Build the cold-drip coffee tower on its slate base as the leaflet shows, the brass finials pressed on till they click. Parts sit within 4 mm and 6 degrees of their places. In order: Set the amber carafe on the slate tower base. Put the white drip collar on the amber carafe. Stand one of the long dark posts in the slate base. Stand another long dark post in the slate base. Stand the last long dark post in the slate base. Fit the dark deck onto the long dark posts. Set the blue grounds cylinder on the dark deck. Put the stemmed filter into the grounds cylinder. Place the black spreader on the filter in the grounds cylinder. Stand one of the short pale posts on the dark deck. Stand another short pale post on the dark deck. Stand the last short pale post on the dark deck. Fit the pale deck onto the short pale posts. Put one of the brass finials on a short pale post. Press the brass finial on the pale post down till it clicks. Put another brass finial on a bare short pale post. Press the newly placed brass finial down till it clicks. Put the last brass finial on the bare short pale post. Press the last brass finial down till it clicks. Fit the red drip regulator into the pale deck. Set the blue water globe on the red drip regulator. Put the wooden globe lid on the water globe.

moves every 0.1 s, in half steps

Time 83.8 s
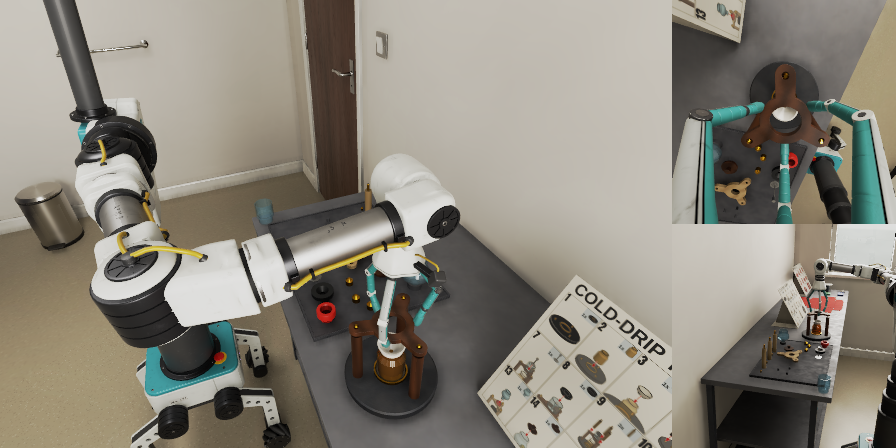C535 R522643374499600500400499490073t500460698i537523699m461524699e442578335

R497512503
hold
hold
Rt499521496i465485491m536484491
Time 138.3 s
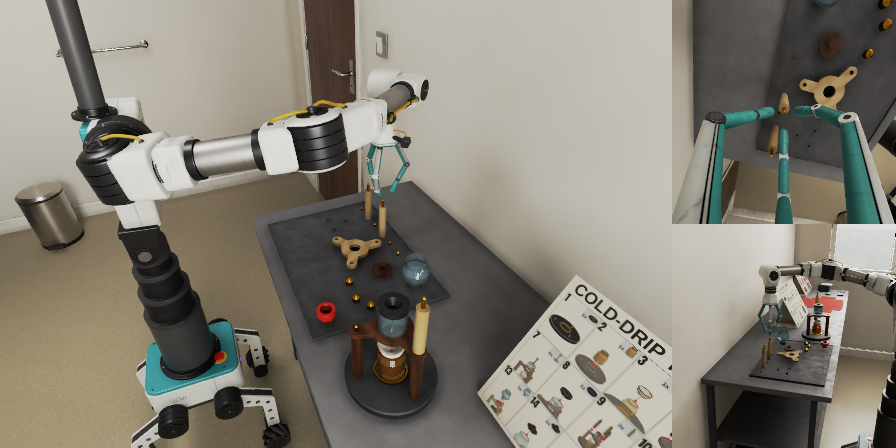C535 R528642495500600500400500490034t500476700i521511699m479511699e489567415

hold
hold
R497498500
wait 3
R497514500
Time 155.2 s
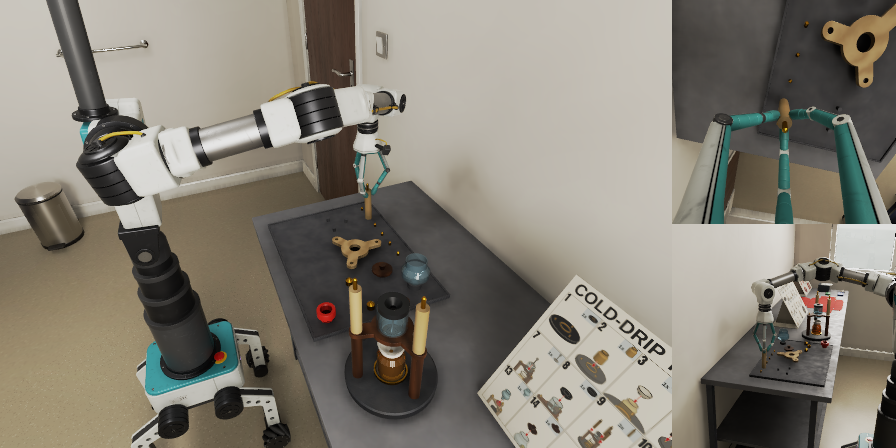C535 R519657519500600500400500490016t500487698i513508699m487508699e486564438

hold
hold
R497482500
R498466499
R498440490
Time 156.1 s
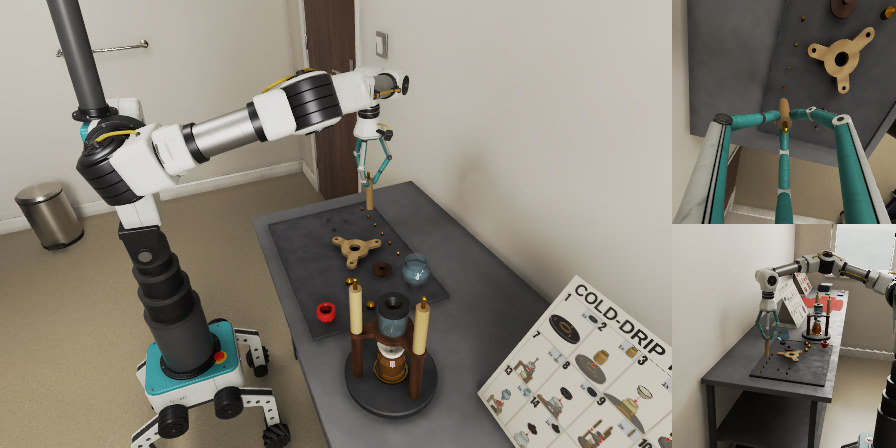C535 R520642511501600500400501490016t500487698i513508699m487508699e486556430

R505434369
R505444360499500502500
R504450358
R506454356
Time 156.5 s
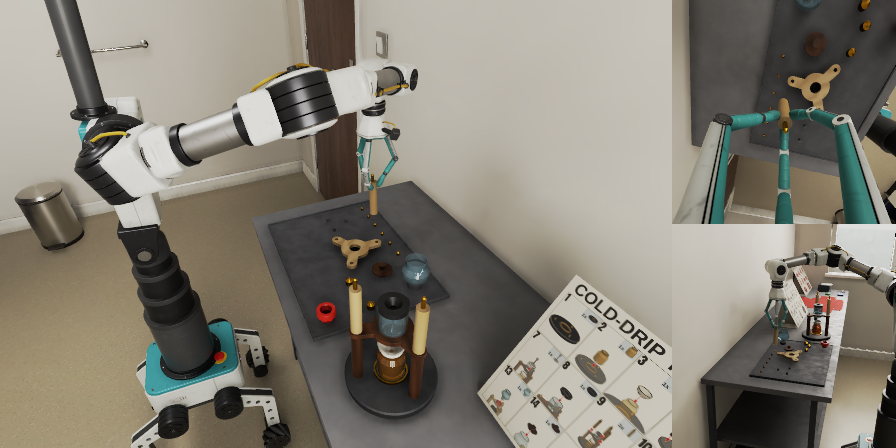C535 R521634489500600500400500490016t500487698i513508699m487508699e484549411

R506454356
R506456356
R504454358e463494383
R504454358e457496386
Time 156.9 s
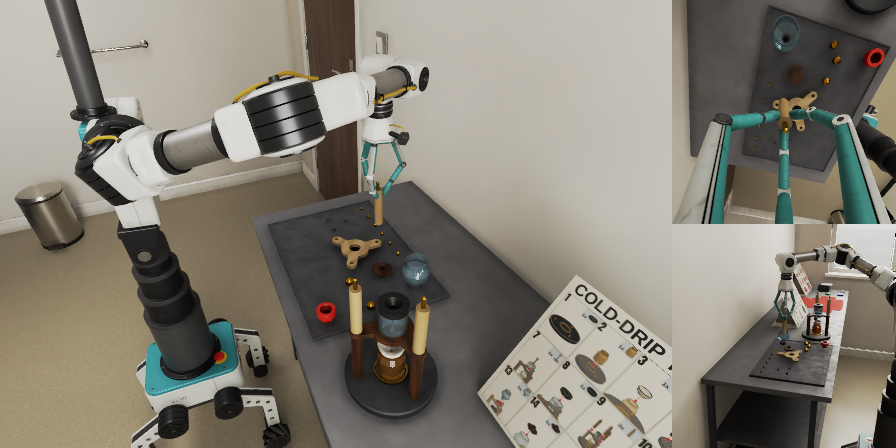C535 R523628470500600500400500490016t500487698i513508699m487508699e480548391

R504454358e453498391
R506454356t500514495i478488490m523488490e451502396
R506456356
R506456356
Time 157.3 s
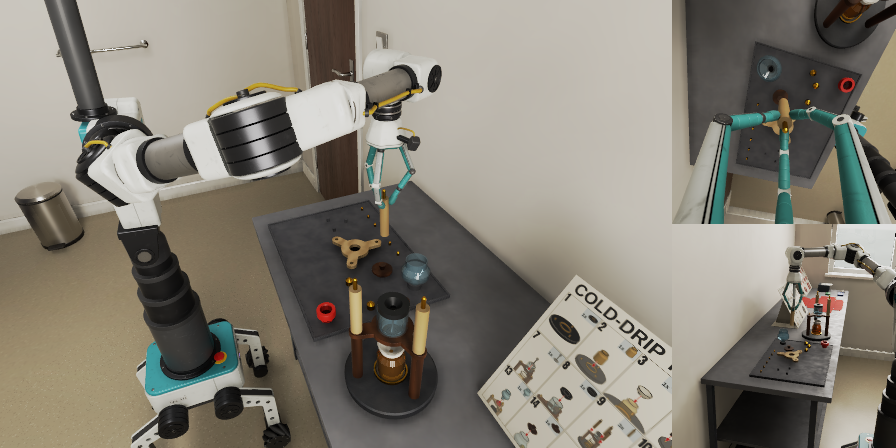C535 R524620445500600500400500490016t500487698i513508699m487508699e472547374

R504456358
R506454356
R506454356
R504454358e447518429
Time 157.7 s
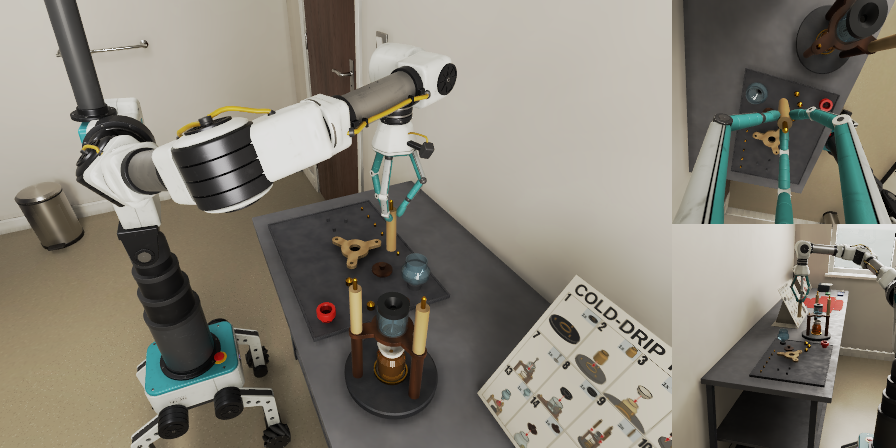C535 R526614422500600501400500490016t500487698i513508699m487508699e464550360

R504456358e449518436
R506460359e451518443
R506468362e456522450
R504490380
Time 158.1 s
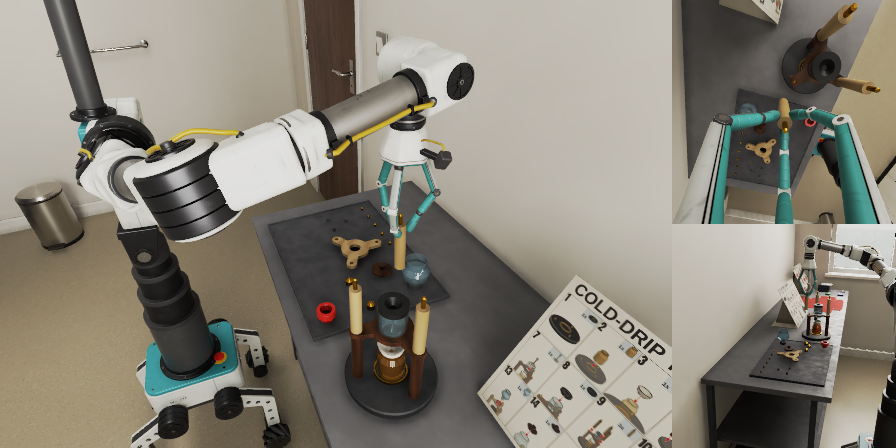C535 R527608400500600501400500490016t500487698i513508699m487508699e456553351

R501512405
R499530439
R500534469
R499530489
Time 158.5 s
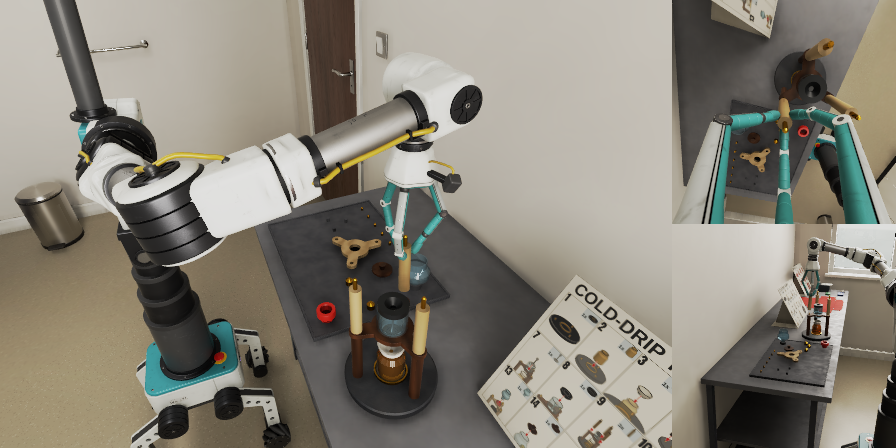C535 R528613390500600500400500490016t500487698i513508699m487508699e452557346

R498520499
R496510502
hold
hold
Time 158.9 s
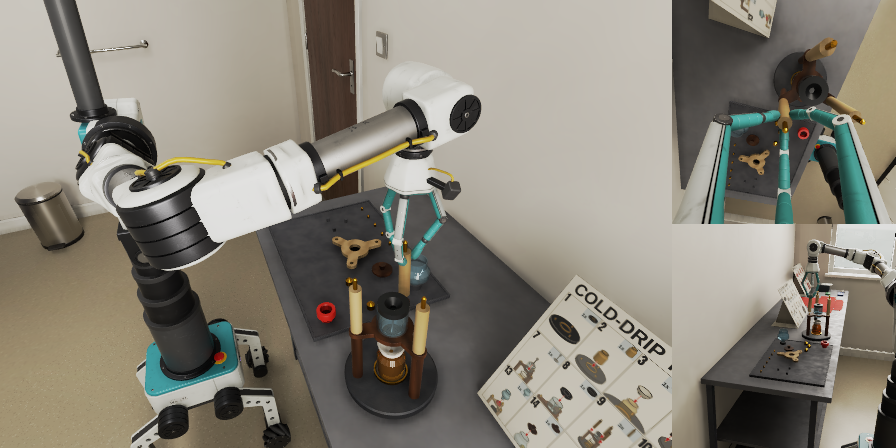C535 R528615390500600500400500490016t500487698i513508699m487508699e452558345

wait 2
R500500503500500503500
R503504503501500506500
R503508503
R500510503
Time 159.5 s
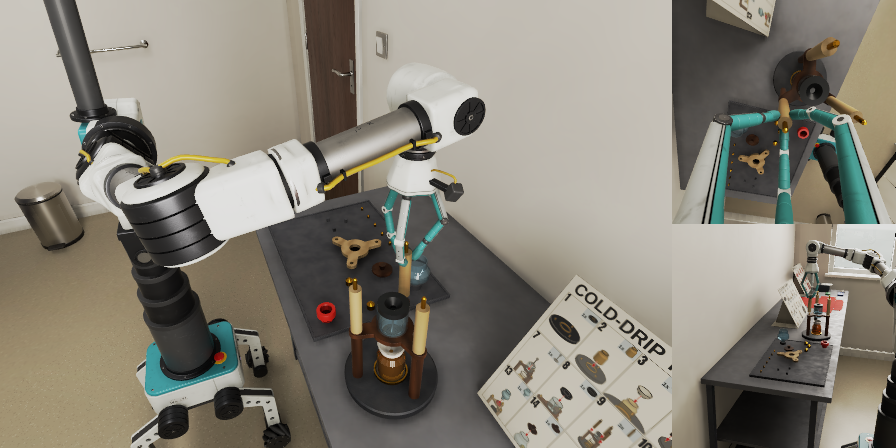C535 R528616390498600500401498490016t500487698i513508699m487508699e453558346

R499512502i477489490
R496512502
R497514500
R496512502
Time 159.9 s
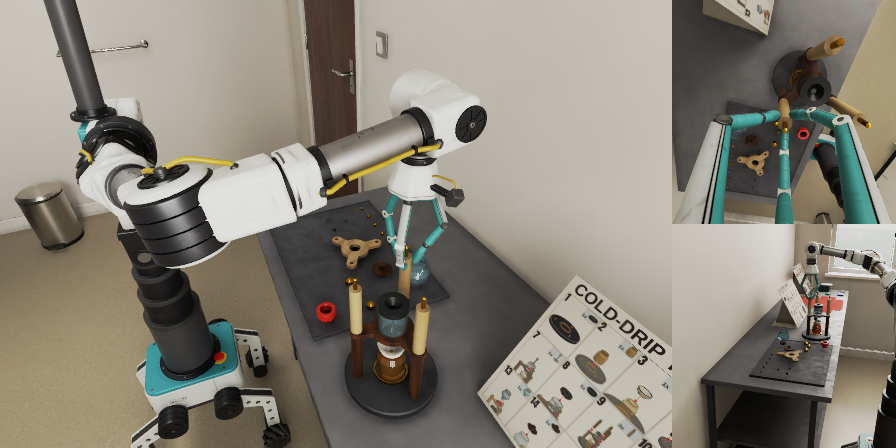C535 R528618390497600500401497490016t500487698i512508699m487508699e453559346

R496512502
R496512502
hold
hold
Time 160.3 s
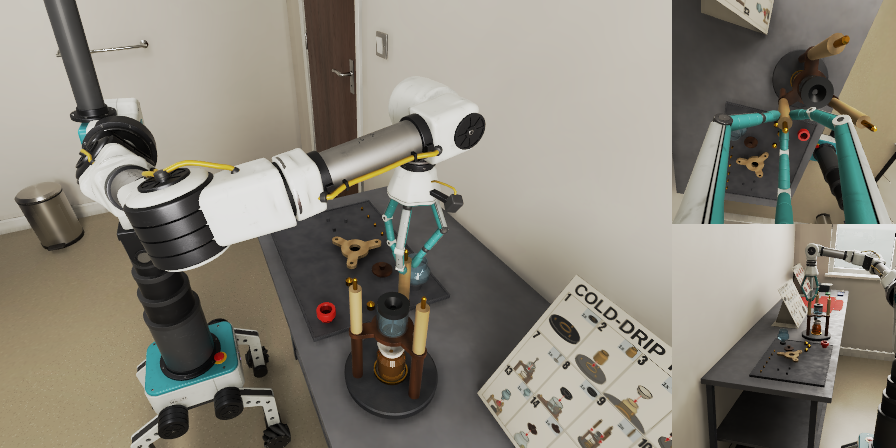C535 R528620390497600500401497490016t500487698i512508699m487508699e453559346

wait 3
Rt500513496i477488490m524489490
R497500500
hold
hold
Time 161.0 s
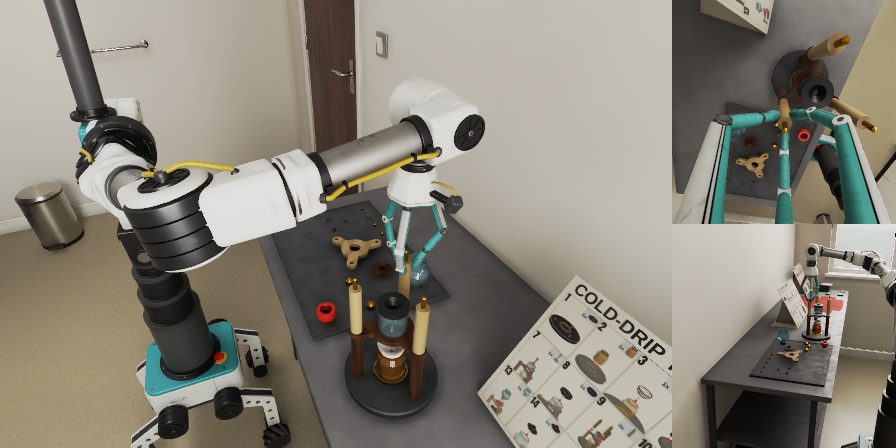C535 R528620390497600500401497490016t500487698i512508699m487508699e453560346

Rt500507498i488494496m512494496
Rt500501500i500500501m500500501
Rt500499500i501500500m499500500
Rt500498500i501501500m499501500
Rt500498500i501501499m499501499
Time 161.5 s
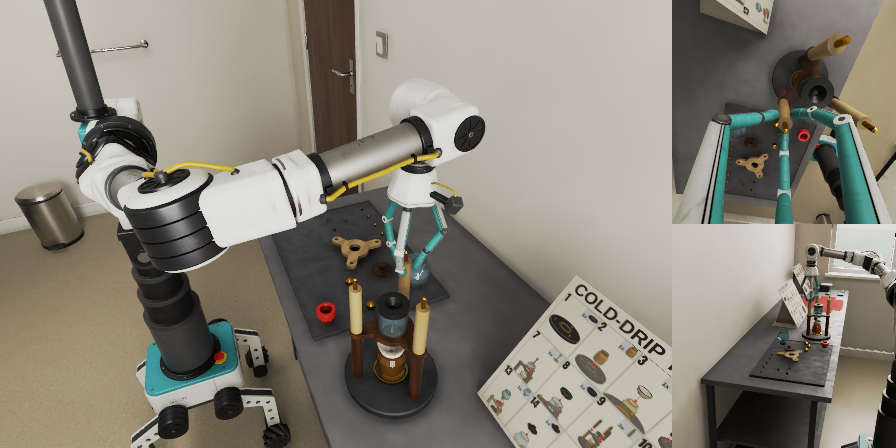C535 R528621390497600500401497490021t500485699i515509699m485509699e453560346

Rt500497500i502501500m498501500
Ri502501500
Rt500498500
R497490503t500494500i505502500m496502500
R497476503t500488501i510505500m491505500
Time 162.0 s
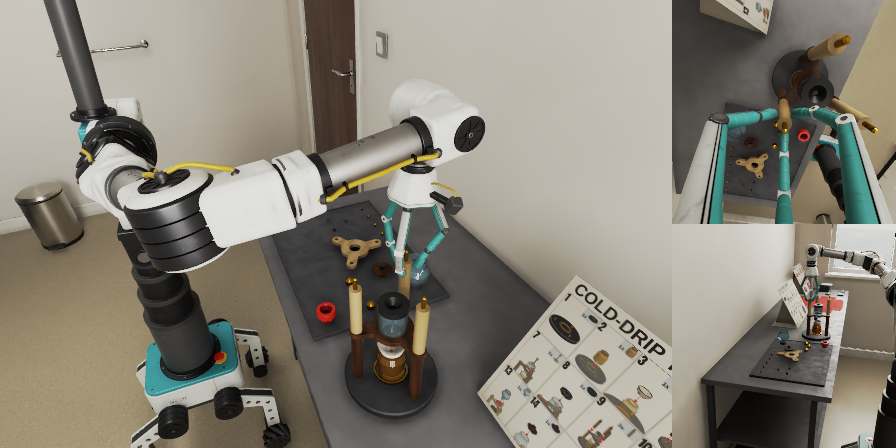C535 R528621390497600500401497490028t500480699i517511699m482510699e453560346

R497450503t500484501i513507500m487507500
R497422503t500483500i515508500m485509500e507472514
R494406513500502500500t500484500i515508500m485509500e506460518
R489404532500504500500t500484500i515509500m485509500e512460523
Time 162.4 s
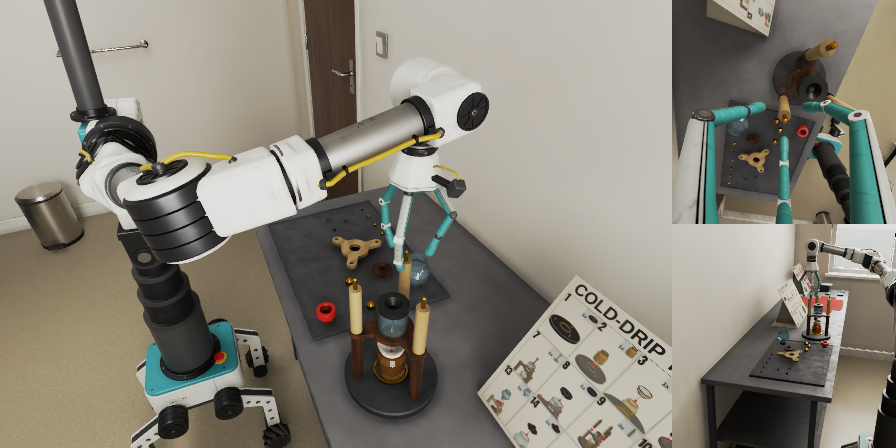C535 R528612390497600500401497490069t500458699i535520699m465521700e454556347

R480424561500510500500t500489500e515464526
R474452593500514500500m494503500e520470529
R468486616498520499500i502501500
R465516630498526499500
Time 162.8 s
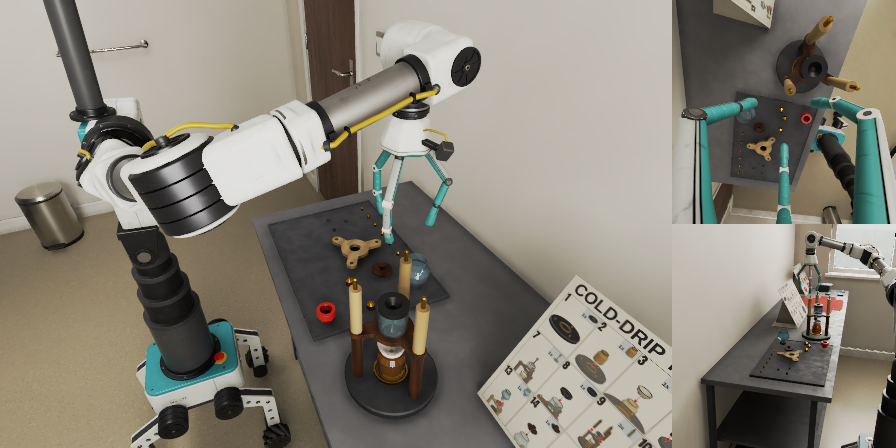C535 R525603402498600500400498497092t500448699i545526699m454526700e456551352

R462538633498530499500
R462550633500534500500
R462558633501534498500e537492544
R462562633501534498500e538492548
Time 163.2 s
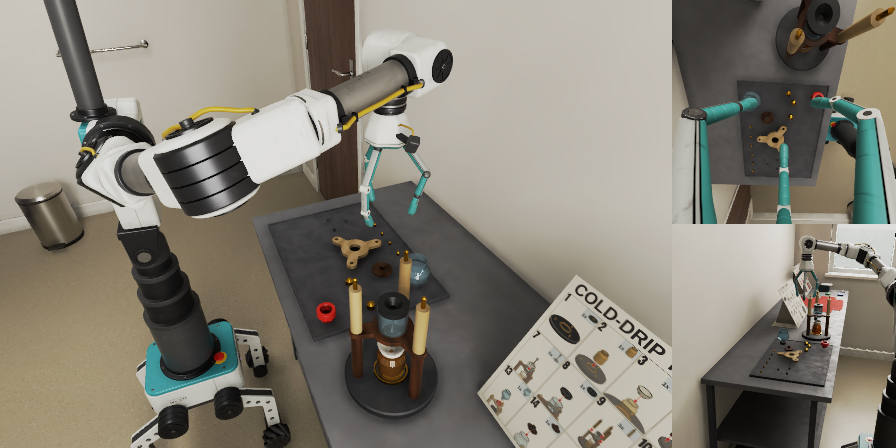C535 R520610422498600499401498513092t500447699i545526699m454526700e461549358

R463564631501534498500e539488553
R463568628501534498500
R464572627501536498500
R466578622501536498500
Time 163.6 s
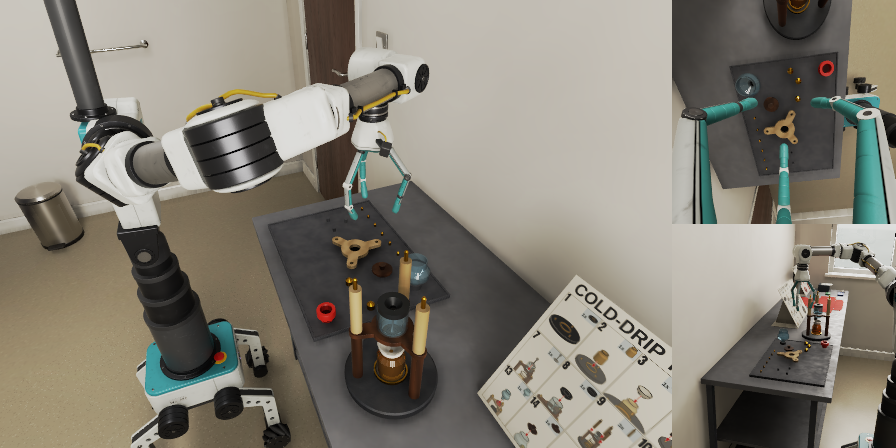C535 R515620442499600499405499531092t500447699i545526699m454526700e468547367

R467584618501534498500
R466590612501534498500
R468598606501534498500e545516577
R470606598501534498500e544522578
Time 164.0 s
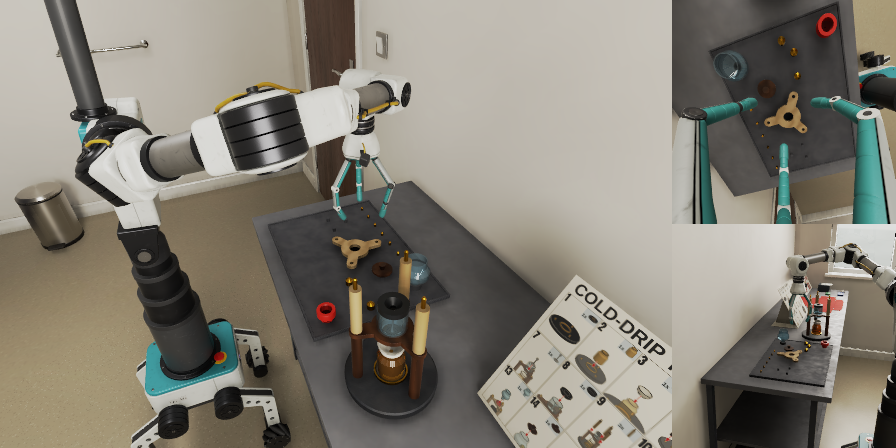C535 R511634459500600499412500548092t500447699i545526699m454526700e475548379

R475616586501532498500e542532574
R479624571501528498500e539540566
R484626554501522498500
R486618535
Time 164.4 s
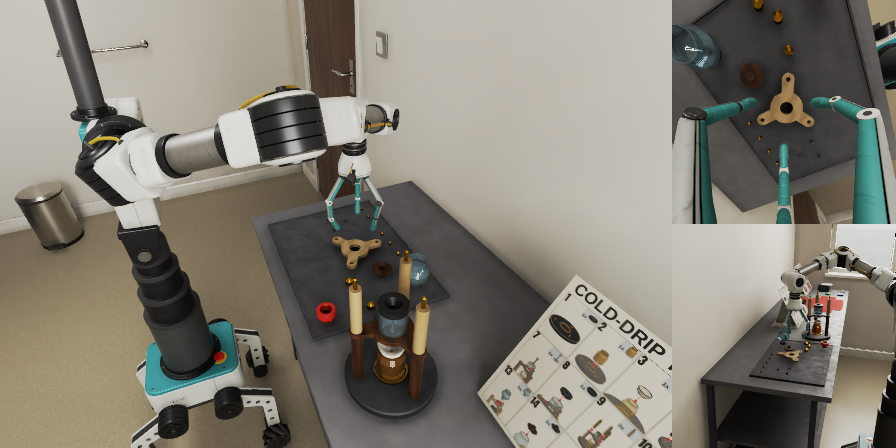C535 R507653471500600499421500561092t500447699i545526699m454526700e481552391

R490598521
R494574510502504501500
R496550505
R497530503
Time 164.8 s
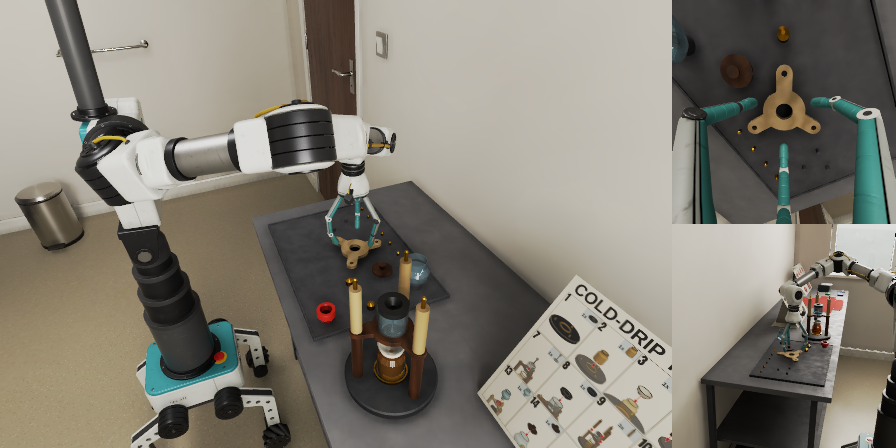C535 R507666474500600500423500564092t500447699i545526699m454526700e484559395

R496518502
hold
hold
hold
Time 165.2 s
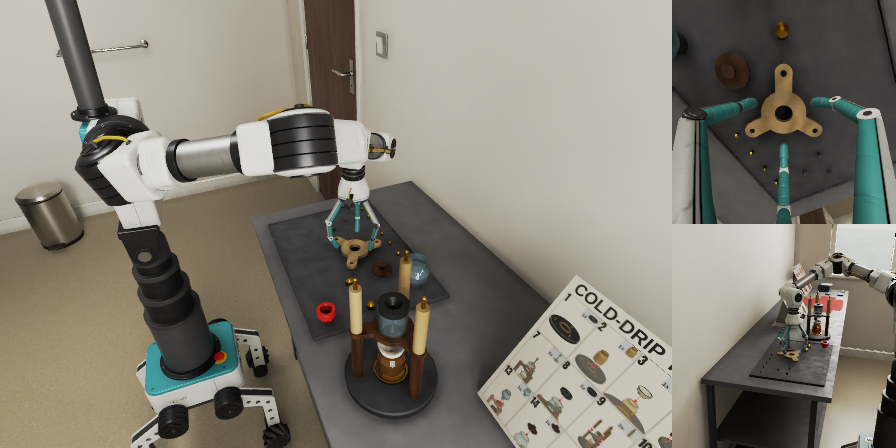C535 R506669474499600500423499564092t500447699i545526699m454526700e485560395

hold
R499514502
R499528502
R499540502
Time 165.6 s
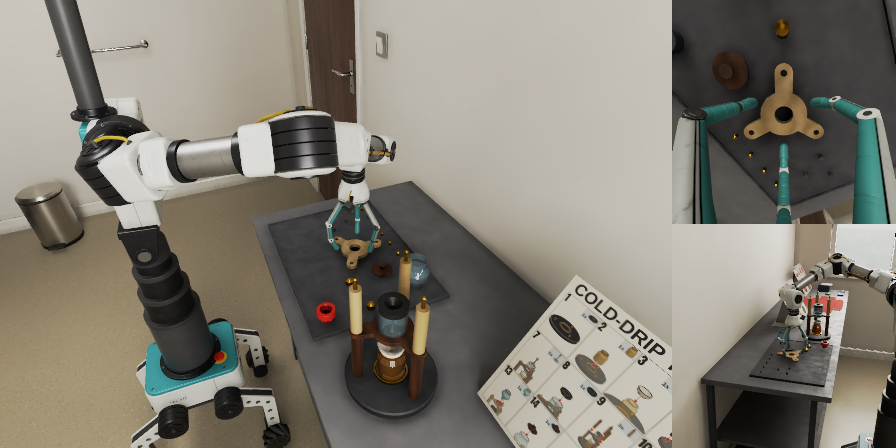C535 R507671474499600500423499564092t500447699i545526699m454526700e485561396

R499538502
R499526502
hold
hold
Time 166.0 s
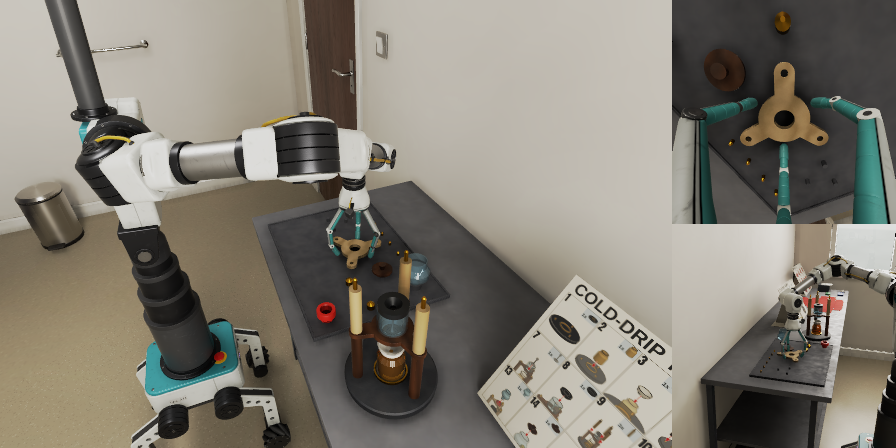C535 R507676474499600500423499564092t500447699i545526699m454526700e486564397

Rt500503500i498498500m502499500
Rt500505500i496497500m504498500
Rt500505500i496498500
Rt500505500i495498500m504498500
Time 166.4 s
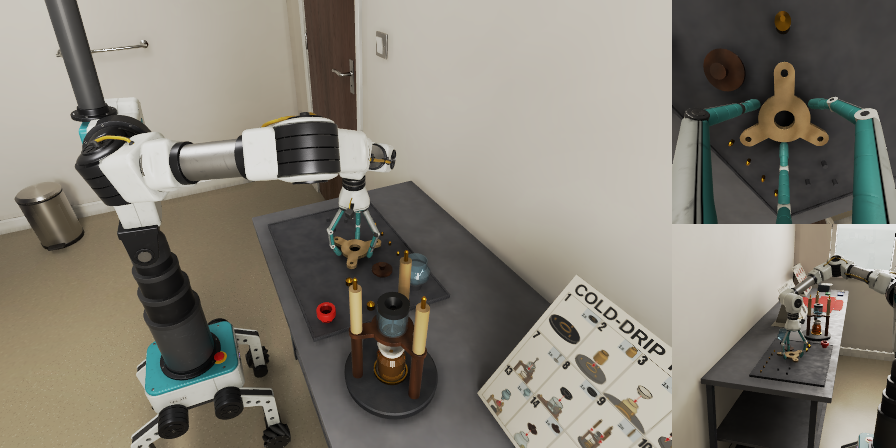C535 R507676474499600500423499564083t500453699i542524699m458525700e486564397

Rt500505500i495498500m504497500
Rt500505500i496497500m504497500
Rt500501500i500499500m504497500
Rt500505499i494496499m506497499
